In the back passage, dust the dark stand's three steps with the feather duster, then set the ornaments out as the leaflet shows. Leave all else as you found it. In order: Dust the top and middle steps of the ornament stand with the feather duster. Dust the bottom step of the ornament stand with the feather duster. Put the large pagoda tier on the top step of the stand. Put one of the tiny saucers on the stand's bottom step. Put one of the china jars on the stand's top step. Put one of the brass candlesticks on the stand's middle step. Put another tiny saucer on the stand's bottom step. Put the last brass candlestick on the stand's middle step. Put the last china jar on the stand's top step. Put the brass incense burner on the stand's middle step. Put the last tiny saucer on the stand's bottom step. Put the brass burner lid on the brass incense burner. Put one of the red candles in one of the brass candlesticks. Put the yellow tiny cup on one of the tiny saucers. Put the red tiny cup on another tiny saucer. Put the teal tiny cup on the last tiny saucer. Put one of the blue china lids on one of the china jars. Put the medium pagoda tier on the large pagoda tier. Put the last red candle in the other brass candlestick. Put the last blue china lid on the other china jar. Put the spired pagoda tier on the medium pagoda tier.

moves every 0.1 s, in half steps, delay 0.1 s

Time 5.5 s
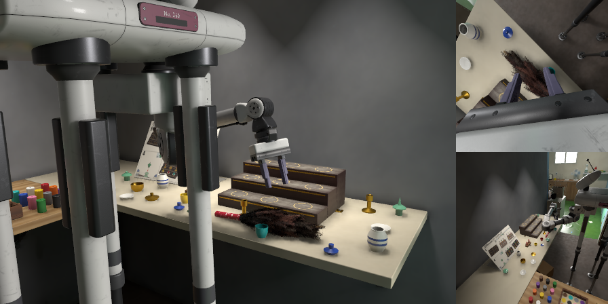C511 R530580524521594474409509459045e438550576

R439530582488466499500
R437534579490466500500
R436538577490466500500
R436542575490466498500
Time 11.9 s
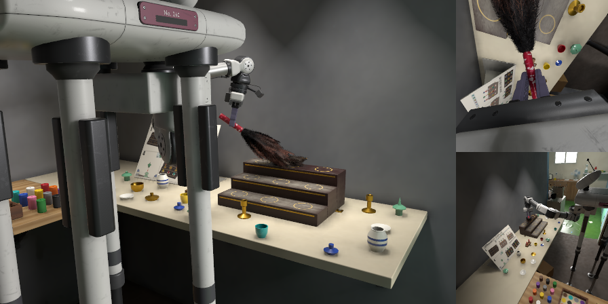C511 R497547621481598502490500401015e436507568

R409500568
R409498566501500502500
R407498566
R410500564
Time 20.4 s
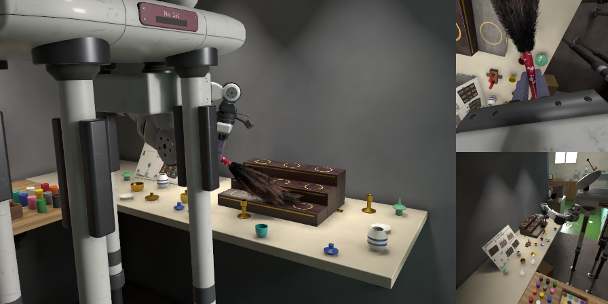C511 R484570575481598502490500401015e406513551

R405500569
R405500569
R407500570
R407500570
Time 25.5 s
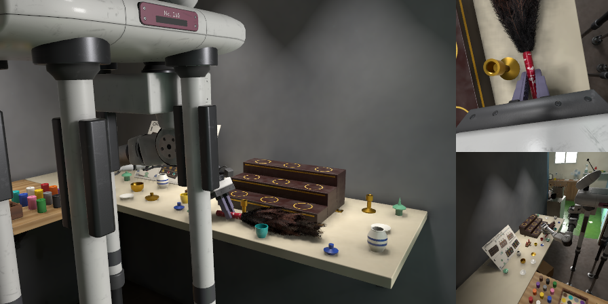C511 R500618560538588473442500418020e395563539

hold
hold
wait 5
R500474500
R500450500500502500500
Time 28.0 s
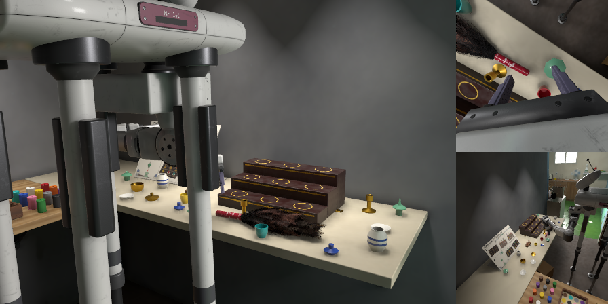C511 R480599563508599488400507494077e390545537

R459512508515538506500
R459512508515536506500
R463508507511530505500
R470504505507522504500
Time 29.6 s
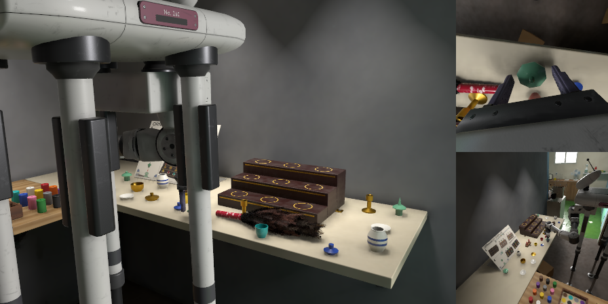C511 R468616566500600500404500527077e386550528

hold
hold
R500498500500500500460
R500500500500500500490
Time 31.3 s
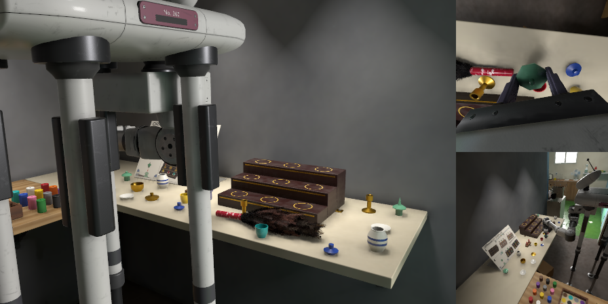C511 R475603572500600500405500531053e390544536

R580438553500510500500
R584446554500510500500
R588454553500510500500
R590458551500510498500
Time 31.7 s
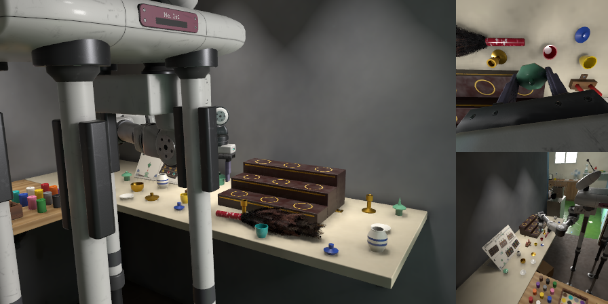C511 R494589585500600500408500538053e408536558

R594460552502512499500
R595464550502512500500
R597470549500512500500
R599474549500510500500
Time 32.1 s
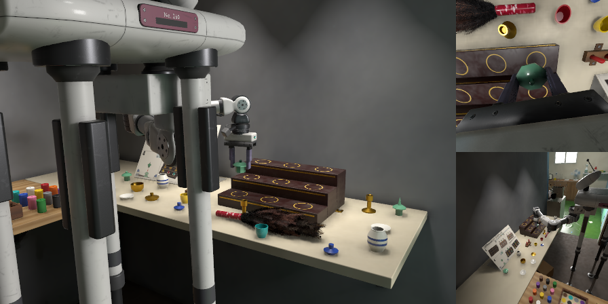C511 R514581595500600500411500546053e428532571

R599476549502510499500
R600478547502510499500
R600480545502510499500
R602484544500510500500
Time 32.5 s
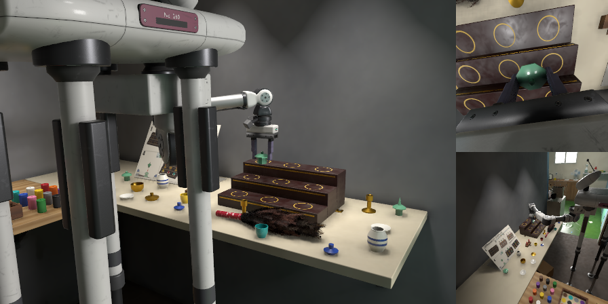C511 R533577604500600500415500552053e444529577

R605488542500510500500
R602490538502508500500
R584492527502506499500
R562496517502504499500
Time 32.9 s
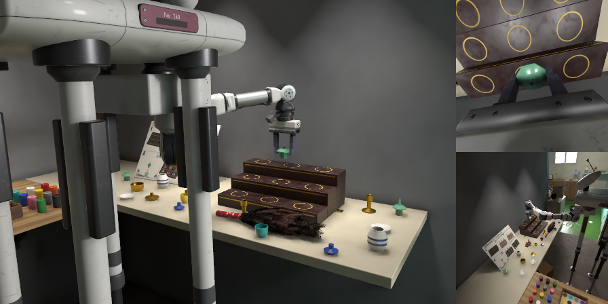C511 R557574613500600499418500558053e473527580

R533500510
R511500505502502500500
R500500502
R498500500500500500500
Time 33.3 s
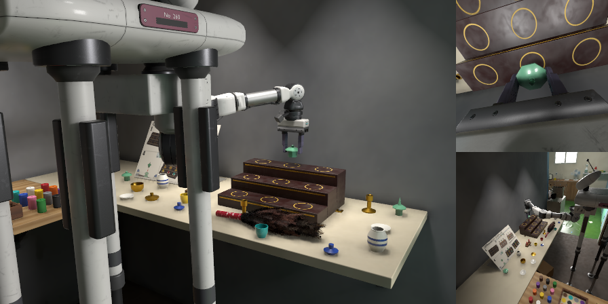C511 R561574614500600500419500559053e478527579

R498504500
R498514500
R498528501
R498534501
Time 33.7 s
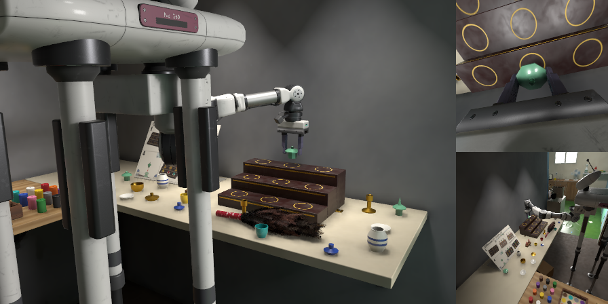C511 R561576614500600500419500559053e478528579

R500532500
R500524500
R500518500500500500514
R500510500
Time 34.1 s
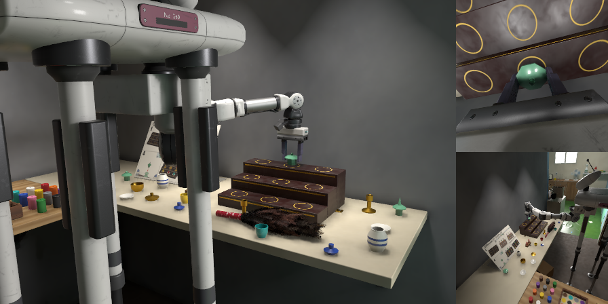C511 R561583614500600500419500559053e477532580

hold
hold
hold
hold
R500474500
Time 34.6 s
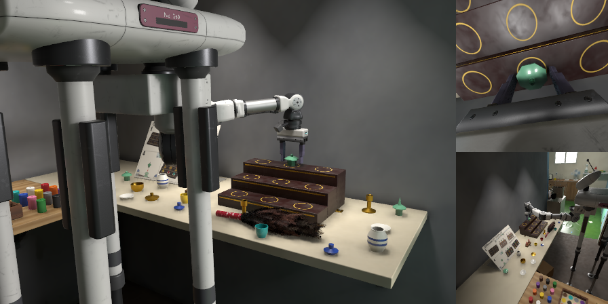C511 R561583614500600500419500559067e477532580

R501448496500500500508
R510438484
R523448466
R540468438
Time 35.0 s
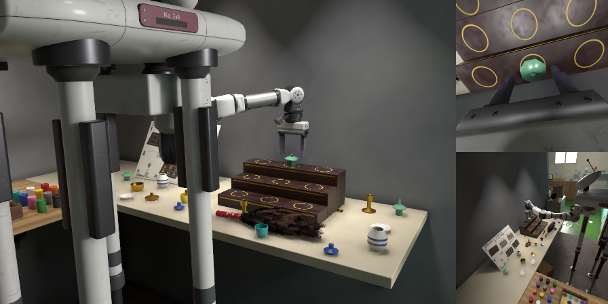C511 R562573612500600500419500559075e479526579

R554490416
R562508406
R563518404
R561526404
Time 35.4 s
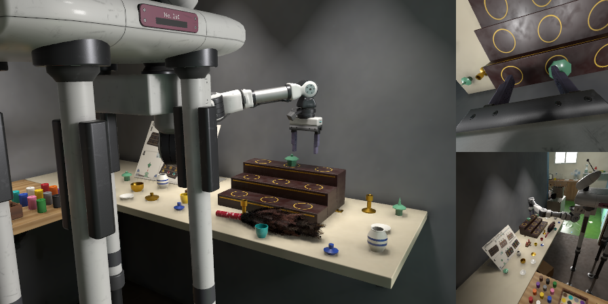C511 R572571597500600500419500559075e484525578

R560528406
R560532408499500498500
R560534408
R560538408
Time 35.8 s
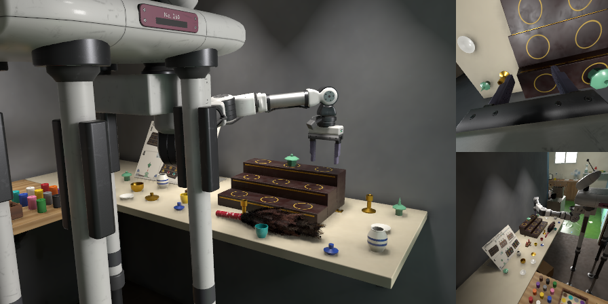C511 R586578575500600500419500559075e497528575

R559540410
R559542412
R559544412
R557546411
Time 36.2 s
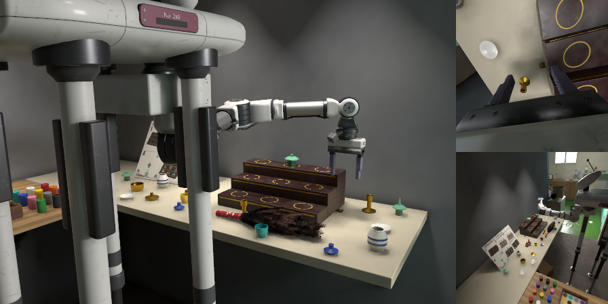C511 R598585558500600500419501559075e508531571

R557548413
R556554415
R550558422
R540554438
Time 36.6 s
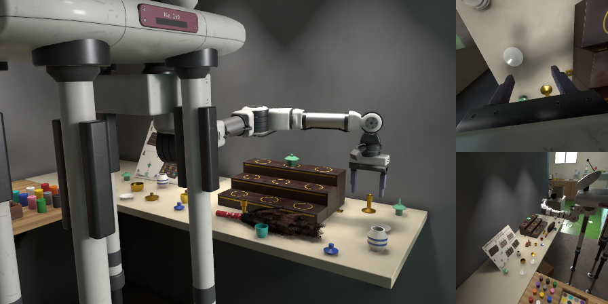C511 R611597537500600499419500559075e525538560

R527544457
R515526479
hold
hold
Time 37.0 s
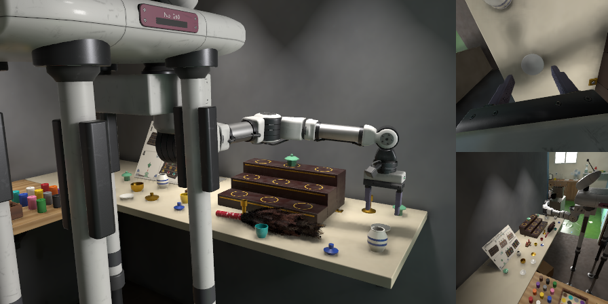C511 R616605529500600499419501559075e530541556

hold
hold
R500516500
R498536501e500526500
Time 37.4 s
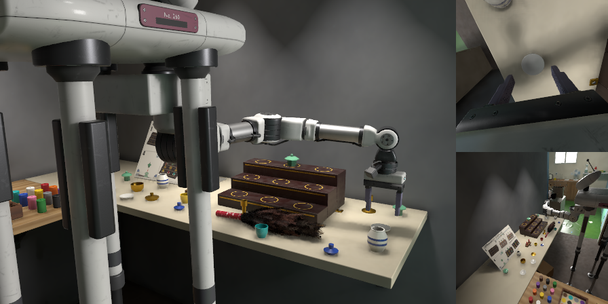C511 R616605530501600499419501559075e530541556

R498552501
R500558502
R500550500
R500532500500500500460
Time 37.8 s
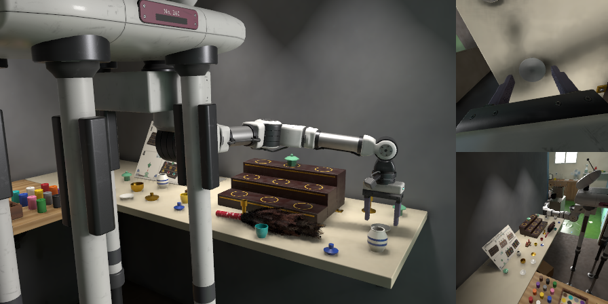C511 R616616530500600499419501559075e530548556

R500516500500500500460
R500508500502500500460
R500502500
hold
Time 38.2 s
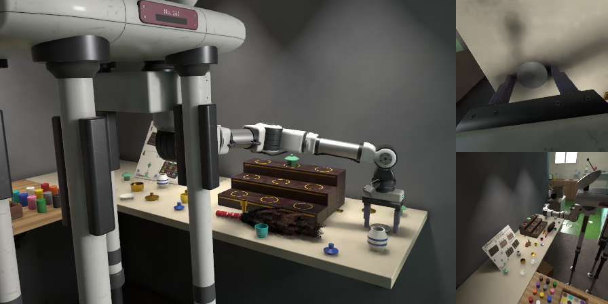C511 R616620530500600500419500559072e530549555

R500498500500500500460
R500500500498500500490
R500500500498500500490
R500500500500500500490
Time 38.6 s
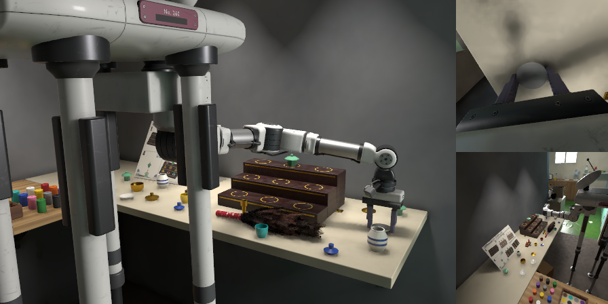C511 R616620530500600500419501559056e530549556

hold
hold
hold
R495478503
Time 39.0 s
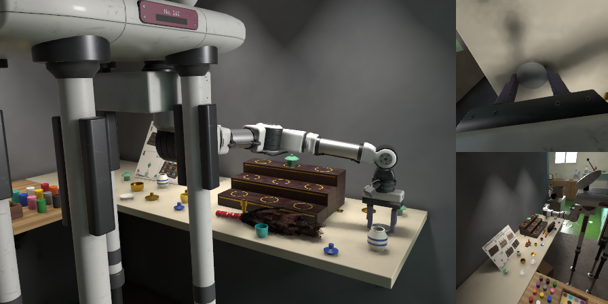C511 R616620530500600500419500559056e530549555

R490454506
R472436514
R453432525
R436434536
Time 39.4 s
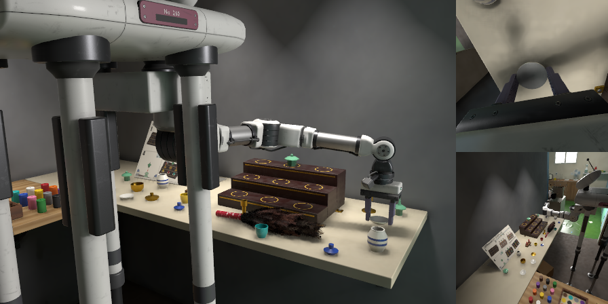C511 R612610532501600500419500559056e524542561

R424444539
R418456541
R415464545
R412470546
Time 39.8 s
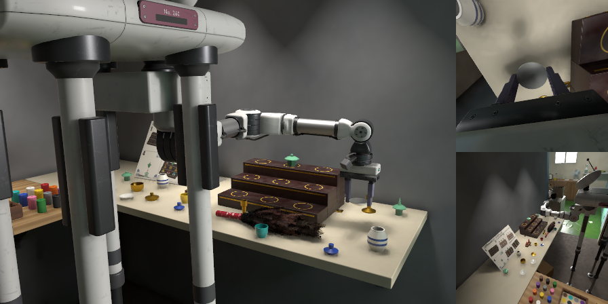C511 R596598540501600500419501559056e508537571

R412476546
R410484546
R410492548e404504528
R412504546e406510522
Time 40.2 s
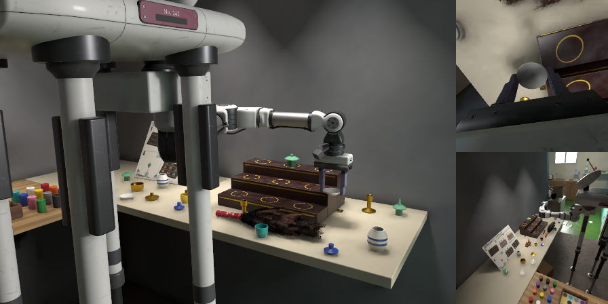C511 R577594550501600500419501559056e488535578

R417518543
R438528532
R462532519
R483522510
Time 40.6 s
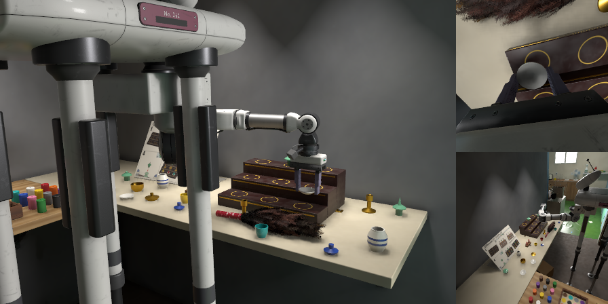C511 R562598558501600500419501559056e473537581

hold
R500500500
hold
R500504500
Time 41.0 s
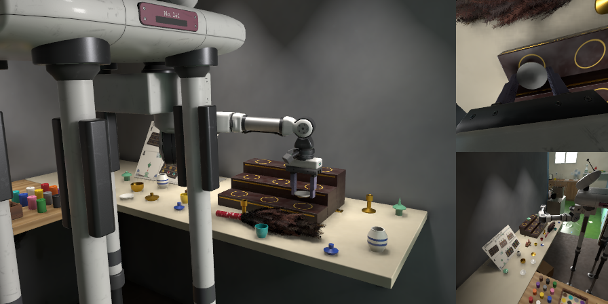C511 R560600559500600500419500559056e472538581

R500522500
R498540500
R500540500
R500528500500500500514
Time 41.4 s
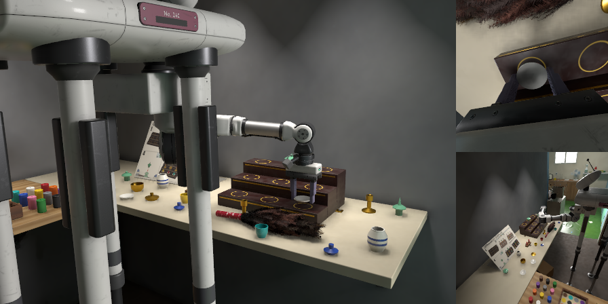C511 R560606559500600500419500559056e473541581

R500516500
R500508500
hold
hold
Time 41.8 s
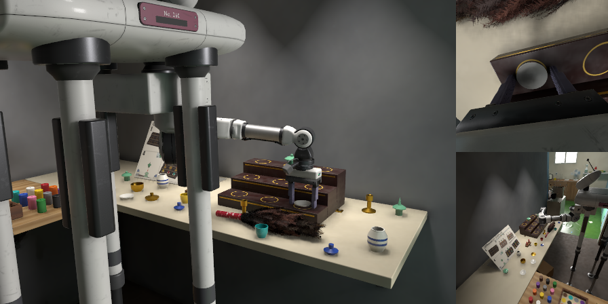C511 R560608559500600500419500559070e473542581

hold
R503478497
R507458487
R524452463
R541460436
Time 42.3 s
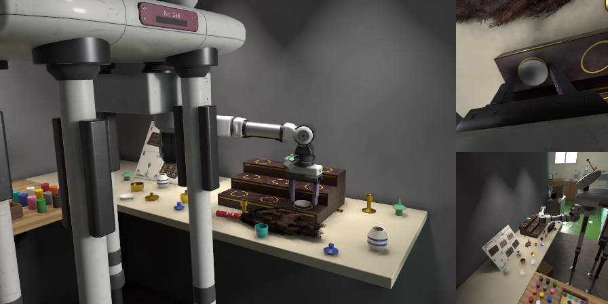C511 R561603557500600500419500559070e475539580

R553472418
R555484413
R557490411
R558494409
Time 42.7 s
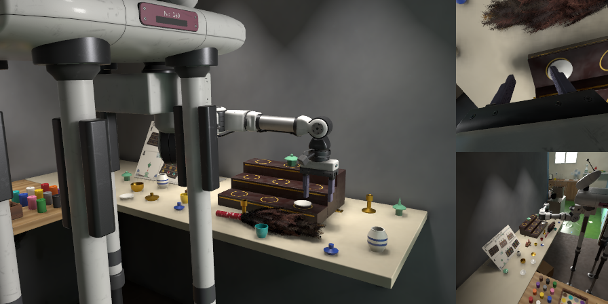C511 R571598542500600500419500559070e488536578

R558498409
R558502409
R558502409e587506456
R558502409e587510449
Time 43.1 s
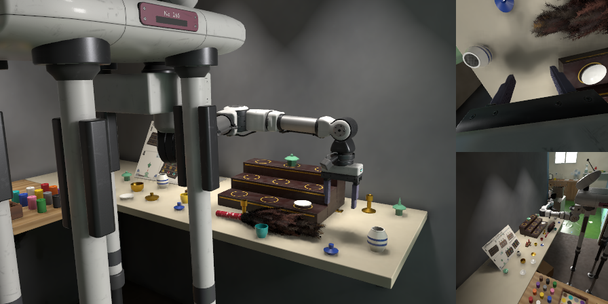C511 R585597520500600500419500559070e512536569

R558502409
R555502413
R544502429
R533502449
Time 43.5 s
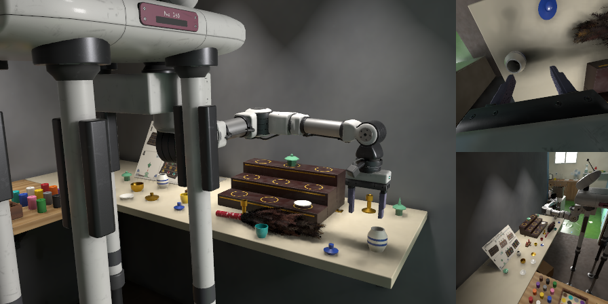C511 R595598504500600500419500559070e525537560

R517500473
R506500491
R500498500500500498500
R500500500
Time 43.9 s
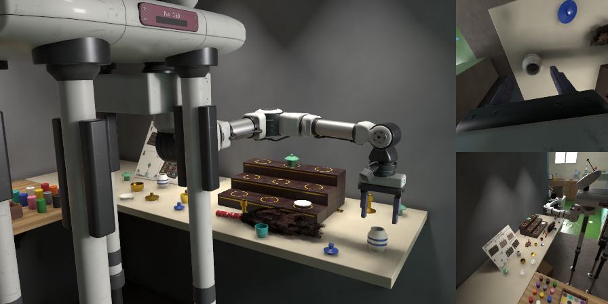C511 R600598497500600500419500559070e531537555

hold
R500504502
R499522504
R499542504
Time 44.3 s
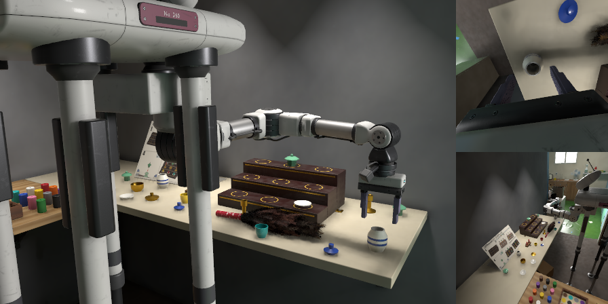C511 R600598497501600500419500559070e530538555

R500558502
R500562500
R500552500
R500538500500500500460
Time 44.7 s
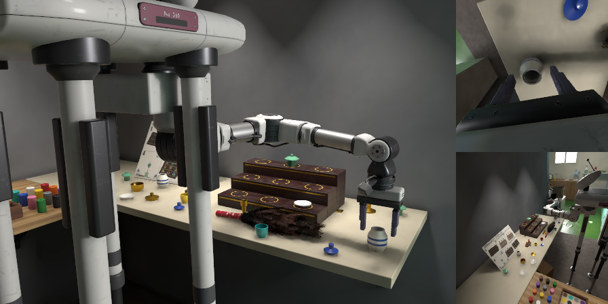C511 R600610497500600500419500559070e531543555

R500522502500500500460
R500510500500500500460
hold
R500500500500500500460
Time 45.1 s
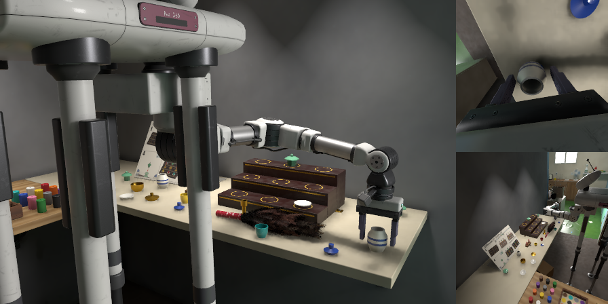C511 R600614497500600500419500559059e531545555

R500500500500500500460
R500500500500500500490
R500500500500500500490
R500500500500500500490
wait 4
R500474502
R499448506
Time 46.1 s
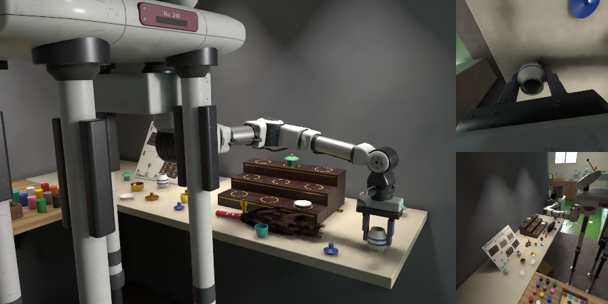C511 R600614497500600500419500559051e531544555

R497422522
R494412542
R493414562
R491426576
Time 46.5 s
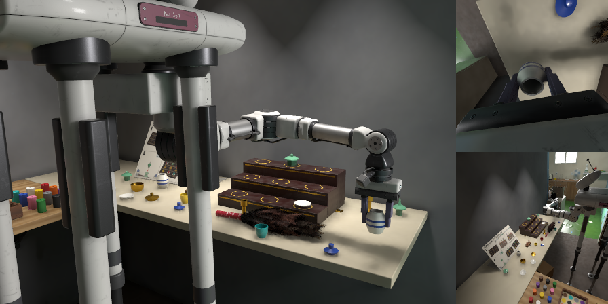C511 R599598503501600500419500559051e526535559

R489438588e452478535
R487446594
R488456598
R487460602
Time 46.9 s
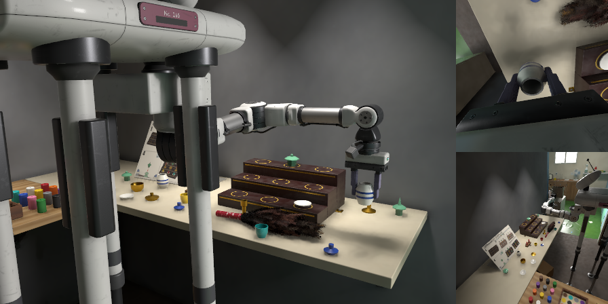C511 R596585522501600500419500559051e516530566

R487466604
R487470604
R487474604
R486478606
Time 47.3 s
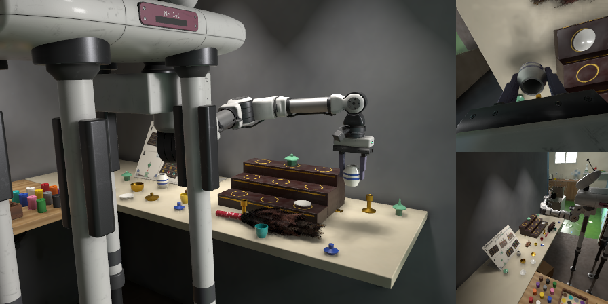C511 R593578544501600500419500559051e506528571

R486480608
R488482608
R488484608500500500500
R486488608
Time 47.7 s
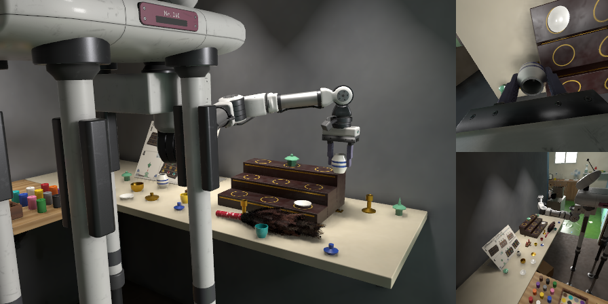C511 R590574567500600500419501559051e500527574

R486490608
R487494604
R489496584
R493498560
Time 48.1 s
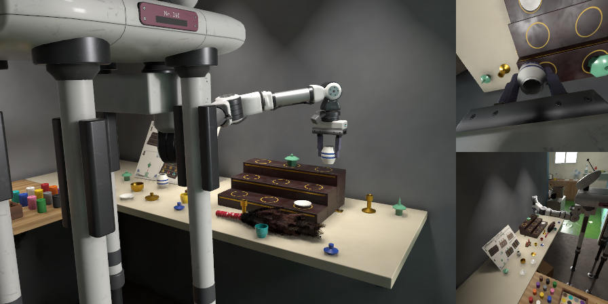C511 R588572587501600499419501559051e499527574

R496500532
hold
R500500502
hold
